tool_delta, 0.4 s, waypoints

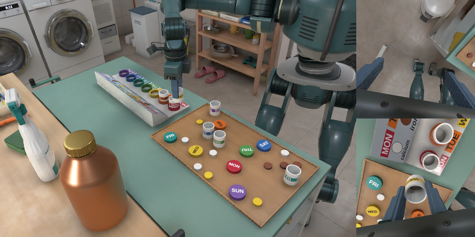R -25 485 762, 0 100 0, 25 0 97, 34. L 516 361 411, 0 100 0, -89 0 45, 110. Base. Camera 596, -3 62 79, 100 5 0

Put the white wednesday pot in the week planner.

R619599512499501536499 L500500500 B500500500
